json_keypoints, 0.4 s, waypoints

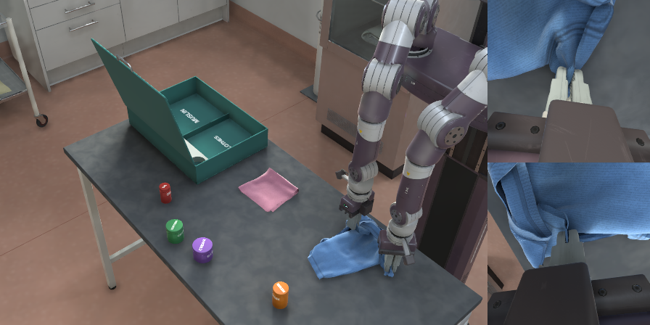R 337 -74 37, -1 -1 -100, 100 -1 -1, 3. L 359 93 16, 2 0 -100, -70 71 -1, 9. Base. Camera 1330 620 1317, -47 -58 -66, -77 64 0
{"right": {"points": [338.2, -72.9, 157.4, 326.1, -73.4, 37.5, 348.7, -73.6, 37.3]}, "left": {"points": [357.2, 92.7, 136.0, 349.1, 102.8, 15.8, 369.2, 82.4, 16.2]}, "base": [0.0, 0.0, 0.000]}

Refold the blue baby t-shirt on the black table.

{"right": {"points": [338.9, -74.5, 162.9, 328.1, -75.1, 43.0, 348.3, -75.3, 42.9]}, "left": {"points": [356.2, 94.3, 136.2, 347.2, 104.7, 16.1, 367.3, 85.1, 16.2]}}
